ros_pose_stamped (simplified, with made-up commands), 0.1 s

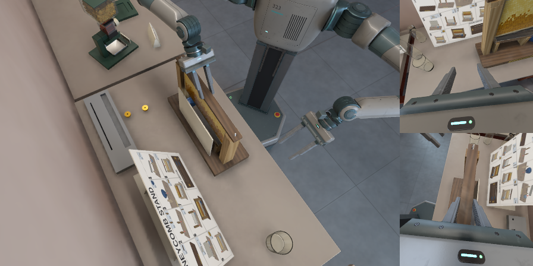R 542 -188 328, 32 44 -84, 81 -59 0, 38. L 599 194 238, 54 -44 -72, -67 -74 -4, 66. Base. Camera 1086 12 1178, -39 -16 -91, -40 91 1
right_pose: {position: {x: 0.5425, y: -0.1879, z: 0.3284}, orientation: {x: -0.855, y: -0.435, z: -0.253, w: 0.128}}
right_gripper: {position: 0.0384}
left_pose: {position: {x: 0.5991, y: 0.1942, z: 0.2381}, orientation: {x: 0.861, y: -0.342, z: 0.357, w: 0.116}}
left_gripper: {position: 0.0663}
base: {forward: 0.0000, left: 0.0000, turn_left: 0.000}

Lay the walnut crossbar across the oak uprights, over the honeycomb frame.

right_pose: {position: {x: 0.5427, y: -0.1879, z: 0.3212}, orientation: {x: -0.855, y: -0.434, z: -0.253, w: 0.128}}
right_gripper: {position: 0.0325}
left_pose: {position: {x: 0.5992, y: 0.1941, z: 0.2381}, orientation: {x: 0.861, y: -0.342, z: 0.357, w: 0.116}}
